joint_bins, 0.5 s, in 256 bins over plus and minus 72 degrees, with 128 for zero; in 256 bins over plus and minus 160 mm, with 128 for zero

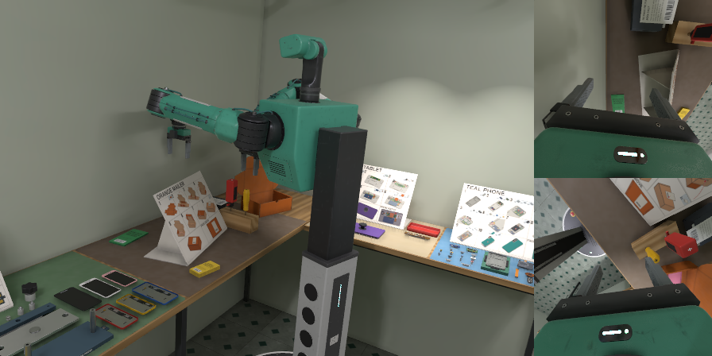R joints 106 16 -108 126 95 -70 21, 374 -4 319, 0 0 -100, 100 -8 0, 80. L joints 99 21 -108 67 103 -79 -33, 730 134 330, 0 0 -100, -97 -22 0, 105. Torso joints 842. Base. Camera -1048 1204 801, 71 -65 -26, -66 -75 7

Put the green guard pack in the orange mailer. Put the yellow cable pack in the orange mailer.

128 129 128 128 128 128 127 184 128 127 128 126 128 128 128 243 128 90 217 139
